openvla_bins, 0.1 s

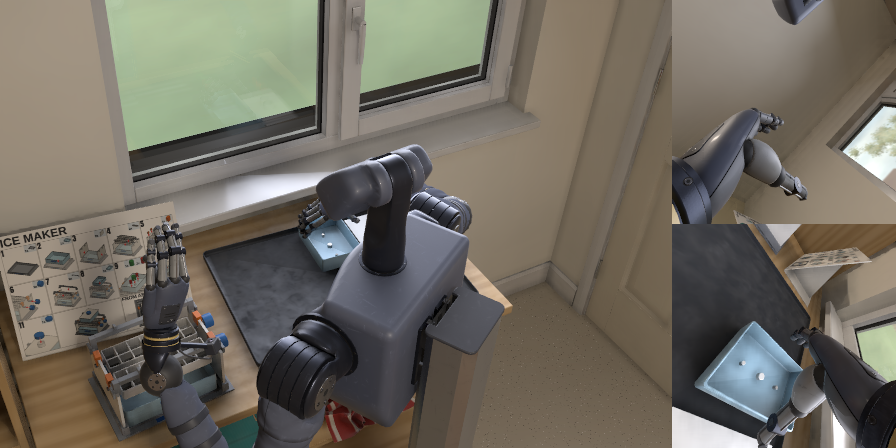R -16 14 2261, -14 59 79, -91 24 -35, 96, tips 15 -32 112, 21 125 111, 4 126 112, -12 126 109, -29 121 88. L -301 38 1418, -35 -88 31, -52 46 72, 96, tips 15 12 123, 21 -106 124, 4 -106 125, -13 -107 122, -28 -104 102. Base. Camera 1532, 3 -77 -64

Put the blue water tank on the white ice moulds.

128 132 131 128 128 128 255 128 128 128 128 128 128 128 128 128 128 128 128 128 128 128 128 128 128 128 128 128 255 128 128 128 128 128 128 128 128 128 128 128 128 128 128 128 128 128 128
